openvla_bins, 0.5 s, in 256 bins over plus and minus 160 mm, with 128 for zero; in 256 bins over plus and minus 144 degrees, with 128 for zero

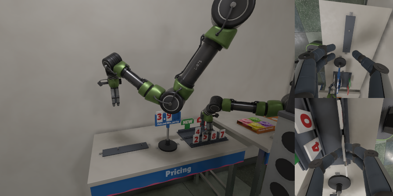R 395 232 1001, 3 96 27, 27 25 -93, 0, tips 0 -9 145, 12 8 146, -12 8 146. L -182 23 842, 3 96 27, -27 -26 93, 38, tips 0 28 146, 12 -27 147, -12 -27 147. Base. Camera 1337, -3 -96 -27

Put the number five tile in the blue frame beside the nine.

115 50 105 128 128 128 0 128 128 128 128 128 128 128 128 128 128 128 128 128 128 128 76 128 128 128 128 128 128 128 128 128 128 128 128
